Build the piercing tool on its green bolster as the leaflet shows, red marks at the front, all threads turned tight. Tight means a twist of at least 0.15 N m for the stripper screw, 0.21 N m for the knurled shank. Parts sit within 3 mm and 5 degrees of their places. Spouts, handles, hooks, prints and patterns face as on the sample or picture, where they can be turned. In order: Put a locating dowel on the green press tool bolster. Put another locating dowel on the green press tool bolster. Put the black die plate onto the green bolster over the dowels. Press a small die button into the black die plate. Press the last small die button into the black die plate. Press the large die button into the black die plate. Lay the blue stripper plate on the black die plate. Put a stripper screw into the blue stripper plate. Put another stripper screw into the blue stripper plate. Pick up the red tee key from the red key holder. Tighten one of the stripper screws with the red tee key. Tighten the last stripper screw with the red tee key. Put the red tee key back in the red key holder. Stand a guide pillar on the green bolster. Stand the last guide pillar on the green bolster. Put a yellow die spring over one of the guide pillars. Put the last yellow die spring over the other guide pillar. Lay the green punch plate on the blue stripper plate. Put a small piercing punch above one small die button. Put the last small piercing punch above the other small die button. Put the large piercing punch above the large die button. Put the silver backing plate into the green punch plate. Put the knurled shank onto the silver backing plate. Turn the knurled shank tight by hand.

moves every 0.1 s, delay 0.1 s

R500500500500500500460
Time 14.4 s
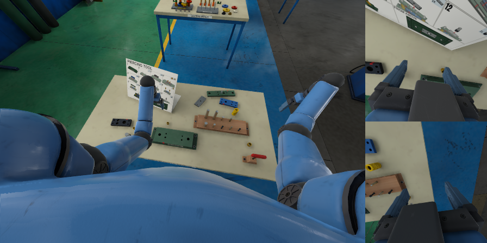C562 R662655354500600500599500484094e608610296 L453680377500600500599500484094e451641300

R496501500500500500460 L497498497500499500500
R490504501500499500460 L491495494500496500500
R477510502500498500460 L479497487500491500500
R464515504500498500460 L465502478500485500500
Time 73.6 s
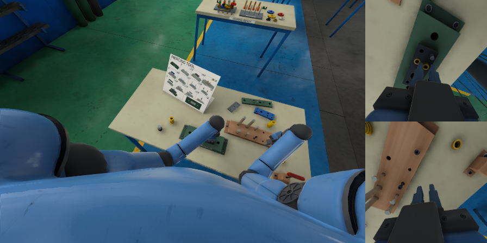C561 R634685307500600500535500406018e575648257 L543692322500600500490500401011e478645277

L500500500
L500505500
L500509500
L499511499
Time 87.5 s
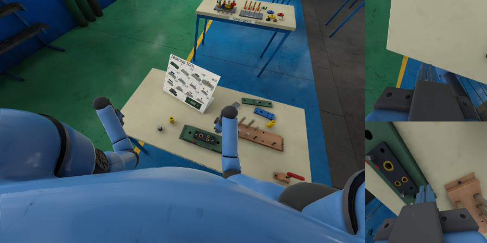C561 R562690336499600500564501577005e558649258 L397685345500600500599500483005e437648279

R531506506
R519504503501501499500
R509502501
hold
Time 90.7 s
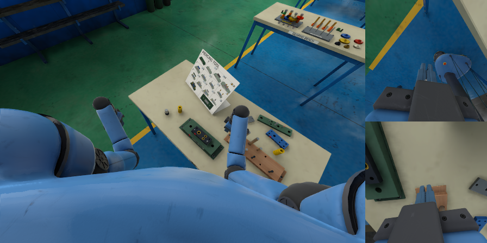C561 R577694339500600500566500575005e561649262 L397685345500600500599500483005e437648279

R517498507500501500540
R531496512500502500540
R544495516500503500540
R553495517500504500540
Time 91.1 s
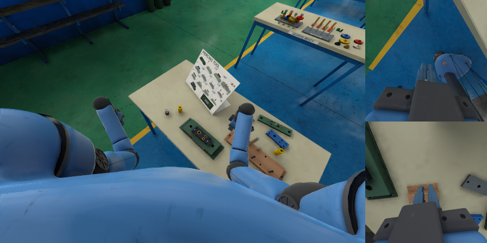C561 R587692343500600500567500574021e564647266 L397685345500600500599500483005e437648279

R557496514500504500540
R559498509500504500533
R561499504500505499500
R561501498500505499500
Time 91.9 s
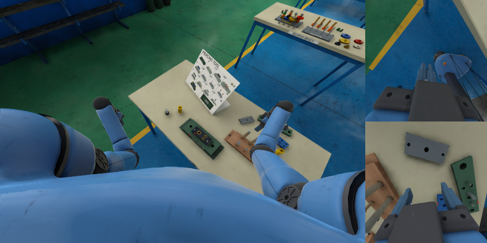C561 R639693345500600500577501564076e588635282 L397685345500600500599500483005e437648279

R552509473501504500500
R548510471500504499500
R542510472500504499500
R530508478
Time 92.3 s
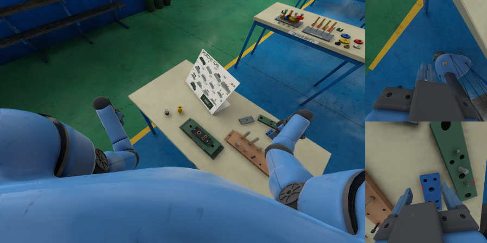C561 R661697333499600500580500560076e601628281 L397685345500600500599500483005e437648279

R518504486500501499500
R507502494
R502500498
R500499500
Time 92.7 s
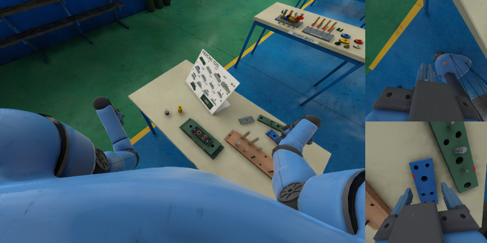C561 R668699328500600500581500558076e606625279 L397685345500600500599500483005e437648279

hold
hold
hold
R500506500
R500513499
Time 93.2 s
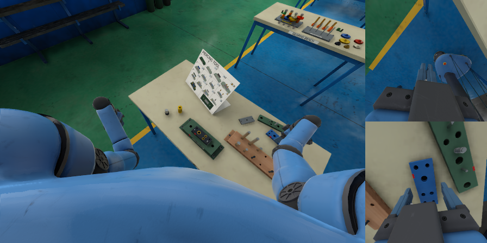C561 R668699328500600500581500558076e606625279 L397685345500600500599500483005e437648279

R500515499
R500514499500500500469
R500509500
R500504500
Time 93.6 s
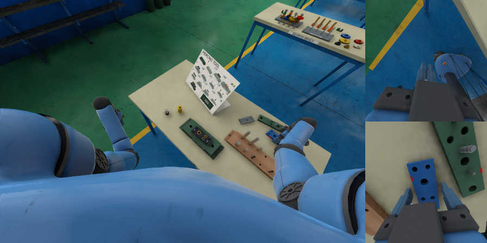C562 R668705328500600500581500558076e608623280 L397685345500600500599500483005e437648279

hold
hold
hold
hold
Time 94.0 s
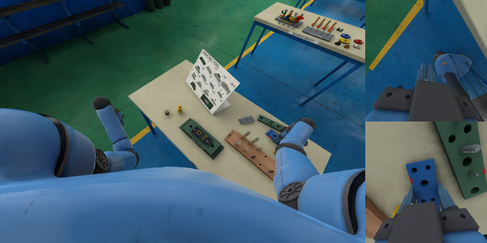C561 R668707328500600500581500558056e609623281 L397685345500600500599500483005e437648279

hold
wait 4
R500494500
R498487501
R492475508
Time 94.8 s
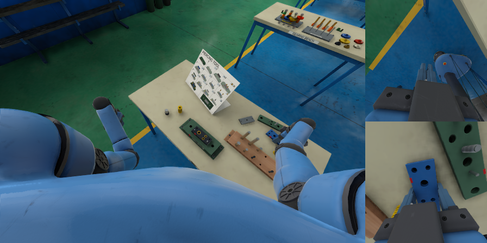C562 R668706327500600500581500558056e608623280 L397685345500600500599500483005e437648279

R482466516
R469464526500499500500
R459469534
R455477539500498500500
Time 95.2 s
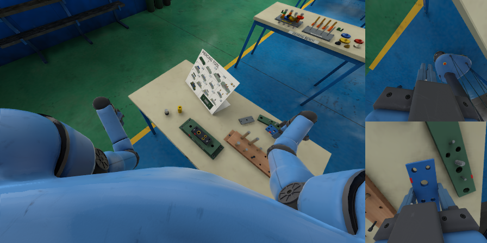C561 R660695334500600500581500559056e601628281 L397685345500600500599500483005e436648279

R454482540
R454485540500499500500
R453487539500498500500
R451487535
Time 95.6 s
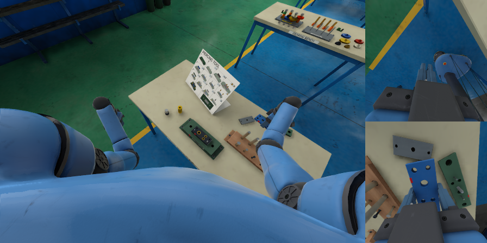C562 R641687351500600500580500560056e592629287 L397685345500600500599500483005e437648278

R447488530501498500500
R442491521
R440493512500498500500
R439494502500498501500
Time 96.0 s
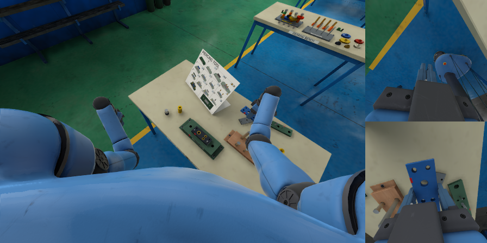C562 R617684364500600500578500562056e582630292 L397685345500600500599500483005e437648278

R439495495500498501500
R440497487500498500500
R440497482500498500500
R442499478500498501500
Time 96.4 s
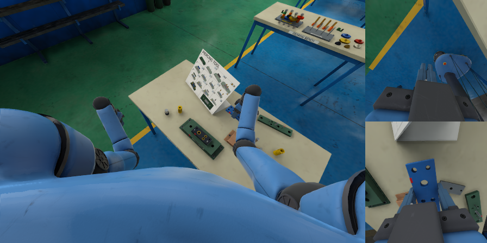C562 R591683363500600500576500565056e569637287 L397685345500600500599500483005e437648278

R443500475500498501500
R444501471500498500500
R446501469499498500500
R447501467499498501500
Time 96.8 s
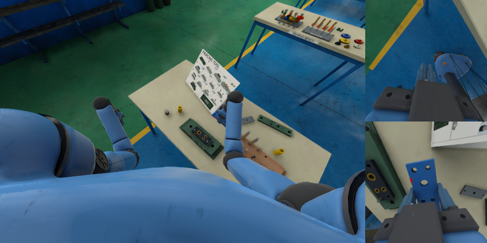C562 R566683352500600500574500567056e559644275 L397685345500600500599500483005e437648278

R448501466500498501500
R452502466500498500500
R457502468
R470501477
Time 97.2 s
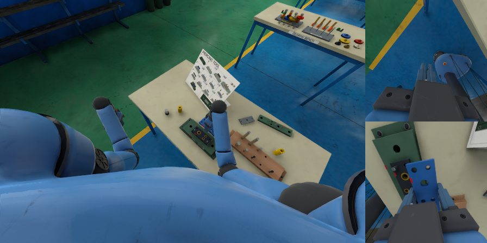C562 R543685338500600500572500569056e553648262 L397685345500600500599500483005e437648279

R482500486500499501500
R492499494
R498498497
hold
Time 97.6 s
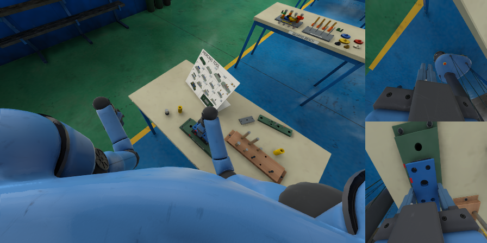C562 R534686331500600500572500570056e552650257 L397685345500600500599500483005e437648279

hold
hold
hold
hold
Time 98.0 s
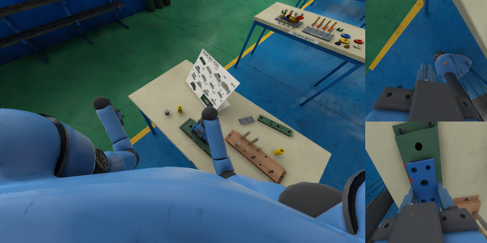C562 R534686331500600500572500570056e552650256 L397685345500600500599500483005e437648279

hold
R500504499
R500510498500499500500
R500511498
R500509499
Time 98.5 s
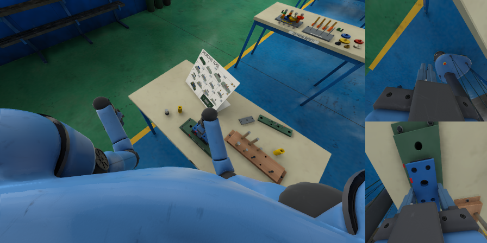C562 R534689331500600500571501570056e553650255 L397685345500600500599500483005e437648279

R500504499
hold
R500500499
R500500499
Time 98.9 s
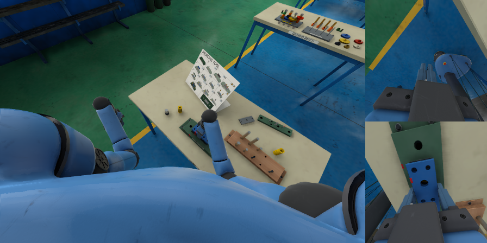C561 R534691331499600501571500570056e553650255 L397685345500600500599500483005e437648279

R500501499
R500504499
R500508500
R500511500
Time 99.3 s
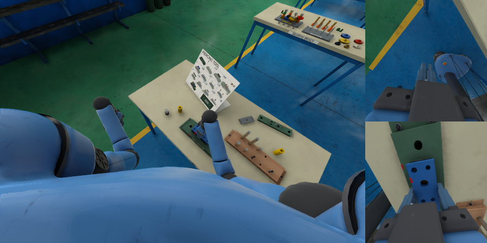C561 R534693331499600500571501570056e553650254 L397685345500600500599500483005e437648279

R499512500
R499511500
R499509500
R499510500
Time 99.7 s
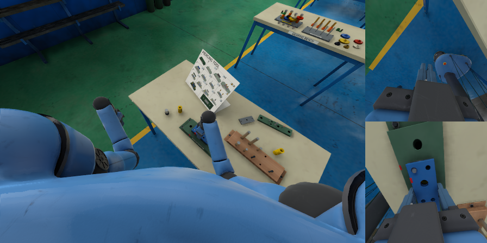C561 R534695331500600500571500570056e553650255 L397685345500600500599500483005e437648279

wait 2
R500510500499500500512
R500507500
R500505500
R499503500
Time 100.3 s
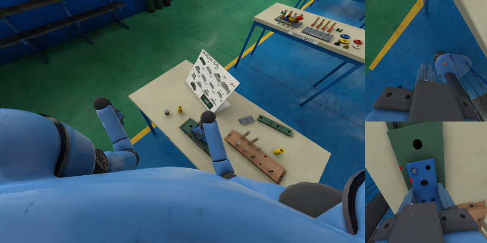C561 R534695332500600500571500570056e553650256 L397685345500600500599500483005e437648280

hold
hold
hold
hold
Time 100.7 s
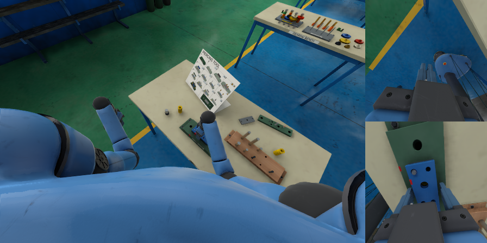C562 R534696331500600499571501570068e553650254 L397685345500600500599500483005e437648278

hold
hold
hold
hold
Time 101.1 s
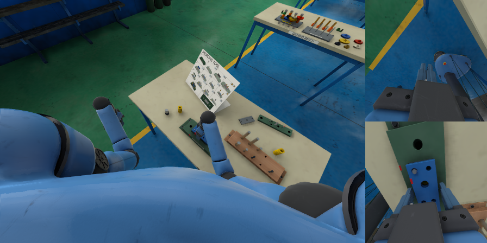C561 R534696331500600499571500570068e553650255 L397685345500600500599500483005e437648279

R500488499
R503477502
R517476515
R532482530
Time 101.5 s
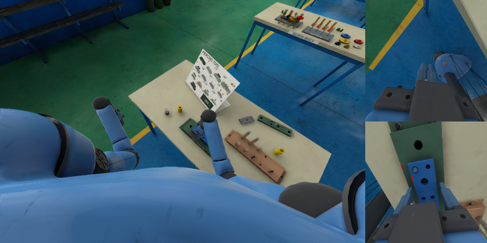C561 R534691331500600500571500570068e553650256 L397685345500600500599500483005e437648279

R541490539500499500500
R545497542
R549501539
R549503528500499499500
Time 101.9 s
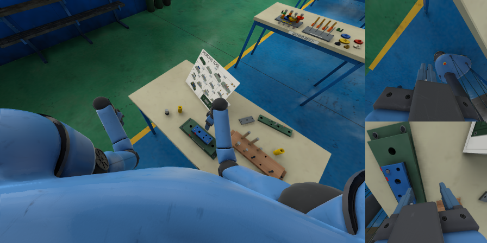C562 R550686347499600499570501571068e555646269 L397685345500600500599500483005e437648279

R539504496501498499500
R525505462501498500500
R509505442
R497504437500499499500
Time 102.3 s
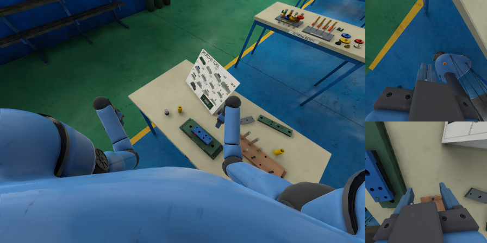C562 R567688346499600500569501573068e559647268 L397685344500600500599500483005e437648278

R492504440500499499500
R491503447
R492502461
R495502476
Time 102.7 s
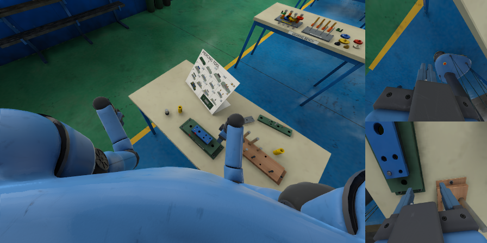C561 R565689321500600501568500573068e557651244 L397685345500600500599500483005e437648279

R498501489
hold
R499500500
hold
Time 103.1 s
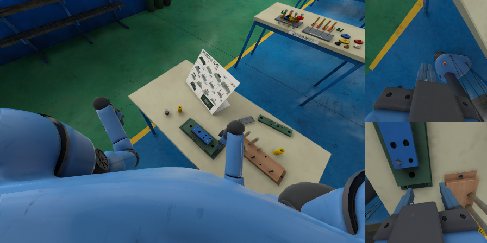C561 R564690314500600500568500573068e556651237 L397685345500600500599500483005e437648279

R500500500
hold
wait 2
R500501500
hold
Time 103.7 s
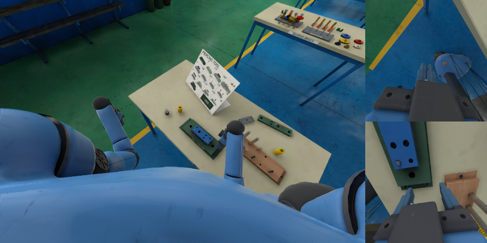C561 R564690314500600500568500573068e556651237 L397685345500600500599500483005e437648279

hold
hold
R500497499 L500497500
R500490499e500491500 L500491500e500491500
R501483500e500482500 L500483500e500482500
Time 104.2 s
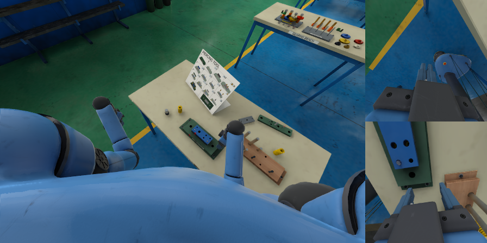C561 R564689314500600500568500573068e556652237 L397684345500600500599500483005e437648279

R501479500e500478501 L500478500e500478500
R500479500e500479500 L500479499e500479500
R500483500e500482500 L500484499e500482499
R500492500e500490500 L500492500e500490499
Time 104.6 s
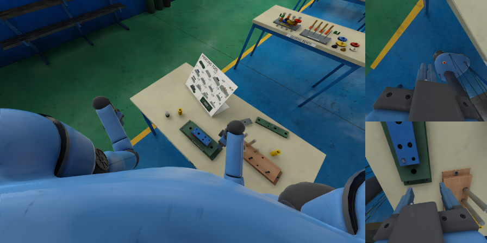C561 R564689314500600500568500573068e556652237 L397685345500600500599500483005e437649279

hold
hold
hold
hold
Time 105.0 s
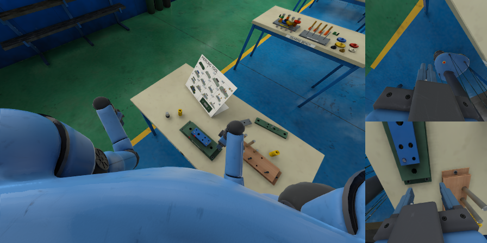C562 R564690314500600500568500573068e556651237 L397685345500600500599500483005e437648279

R506500496500499500464
R515502491
R528504484500499500500
R539505477500498500500
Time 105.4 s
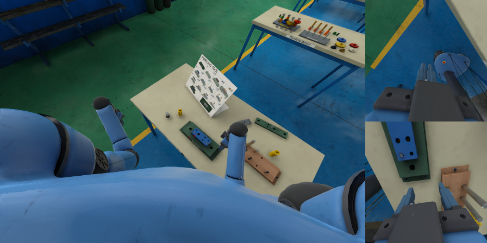C562 R569691311500600500567500574056e556651236 L397685345500600500599500483005e437648279

R546507472500498500500
R550508471500498499500
R551508470500498499500
R552507470500498499500
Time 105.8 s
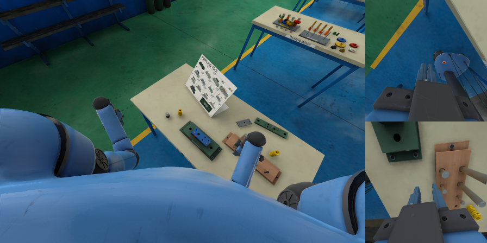C561 R589694300499600500565500576032e552651231 L397685345500600500599500483005e437648279

R552508470499497499500
R552508470499497499500
R552507470500498499500
R552507470500498499500
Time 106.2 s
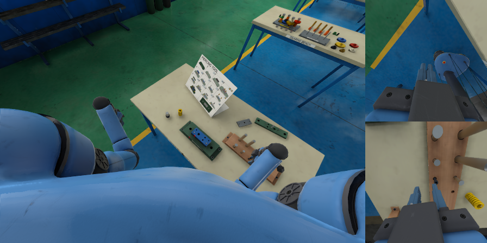C562 R611697287499600500562500579032e551651235 L397685345500600500599500483005e437648279

R550507472499498499500
R544506474499498499500
R532505481
R521503489500499499500
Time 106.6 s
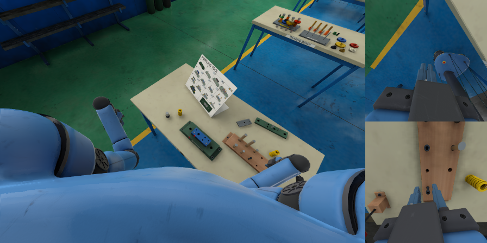C561 R631700275499600500560500580032e559651241 L397685345500600500599500483005e437648279

R510501495
hold
hold
hold
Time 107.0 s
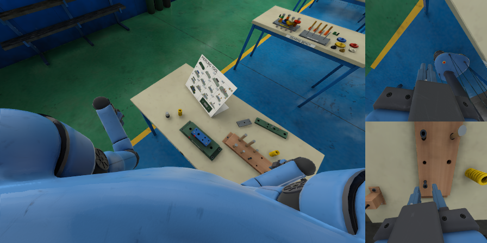C561 R635701273500600500559500581032e562651242 L397685345500600500599500483005e437648279

hold
R500505499
R499511499
R498513499
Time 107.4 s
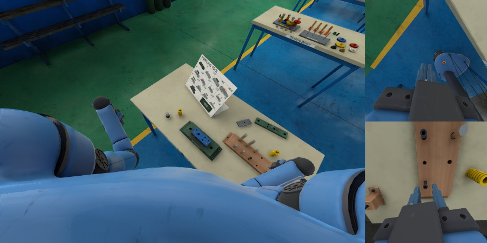C561 R635703273500600500559500581032e562651242 L397685345500600500599500483005e437648279

R499511499500500500474
R500507499
R500504500
hold
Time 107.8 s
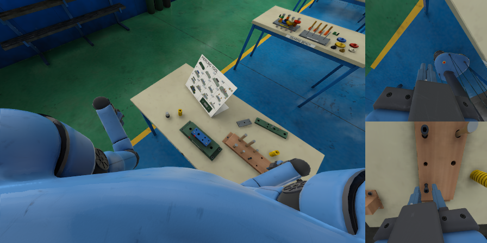C561 R635707273500600500559500581023e561651242 L397685345500600500599500483005e437648279

hold
hold
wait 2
R500496499
R500491499
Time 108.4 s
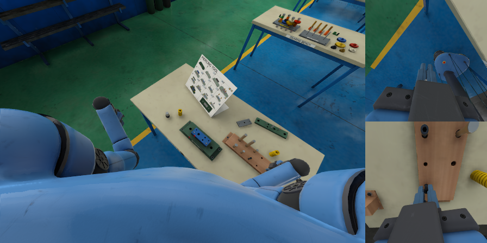C561 R634707273500600500559500581012e561651242 L397685345500600500599500483005e437648279

R500485500
R498482502500499500500
R485484510500493500500
R469487519500485500500
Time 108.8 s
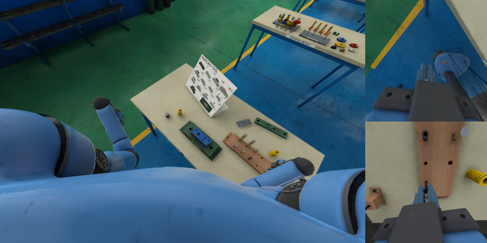C561 R633700274500600500558500582012e561651242 L397685345500600500599500483005e437648279

R456490525500479500500
R450493529500477501500
R447495531500475501500
R448495531500474501500
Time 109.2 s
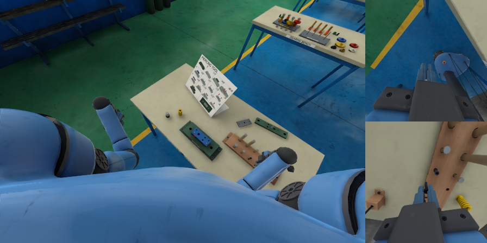C561 R614696285500600499529500596012e553651237 L397685345500600500599500483005e437648279

R448495532501472501500
R448495532501469501500
R449494532500464501500
R450493532500459501500
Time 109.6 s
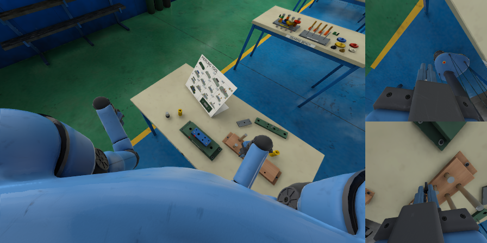C561 R591694299501600499485501599012e551651231 L397685345500600500599500483005e437648279

R453492532500456501500
R455492532500455501500
R454492533500459501500
R451492535500465501500
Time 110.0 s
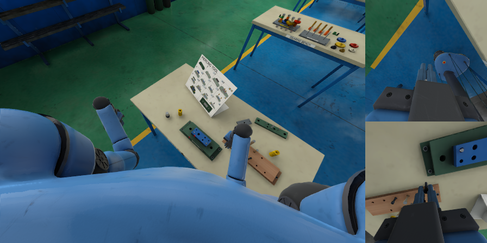C561 R571691312501600499427501569012e555651235 L397685345500600500599500483005e437648279

R450493536500469501500
R450493536501472501500
R450493536501475501500
R450494536500476501500
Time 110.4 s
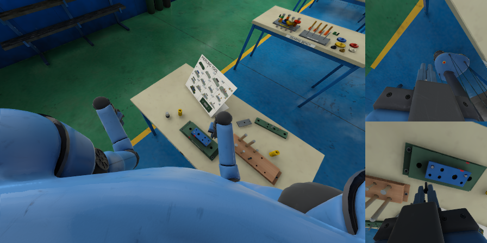C562 R549688327501600500405501530012e556651249 L397685345500600500599500483005e437648279

R453495534500477501500
R458495531500479501500
R470498523500486501500
R482500514500492501500
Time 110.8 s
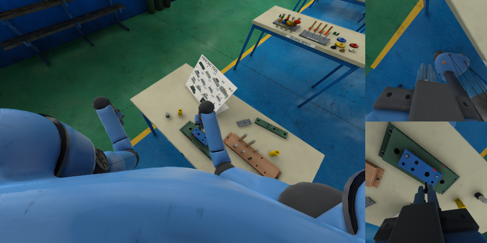C562 R529686341501600499400501498012e550648265 L397685345500600500599500483005e437648279

R491500506501496501500
R497499502501498500500
hold
hold
